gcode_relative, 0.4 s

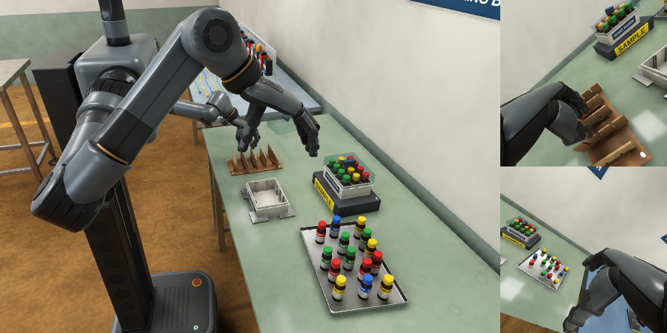R 402 -454 490, 0 0 -100, 100 0 0, 96, tips 17 -13 122, 29 106 123, 6 107 125, -18 107 121. L 415 212 100, 1 0 -100, -99 -12 -1, 24, tips 17 -26 124, 25 -67 124, 6 -67 124, -13 -40 67. Base. Camera 298 -980 797, 9 83 -56, 99 -11 -1

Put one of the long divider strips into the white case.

T2 G91 G1 X-14.2 Y13.8 Z-13.9 A0.0 B0.0 C0.7 S24.0
